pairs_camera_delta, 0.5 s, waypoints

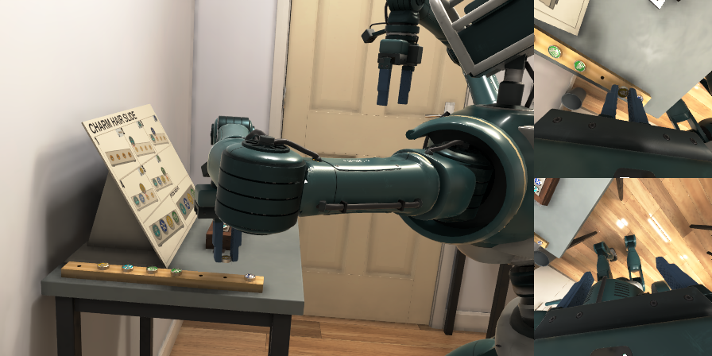R 274 -171 1019, -7 97 23, 58 -15 80, 110. L -71 132 820, -7 97 23, 95 0 30, 18. Base. Camera 1178, 7 -97 -23

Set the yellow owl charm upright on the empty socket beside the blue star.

R: position x=+0 y=+0 z=+0 | L: position x=-16 y=-65 z=+186 rotation rx=-1.2 ry=+15.8 rz=+3.7 grip=-18 | base forward=+0 left=+0 turn_left=+0.0
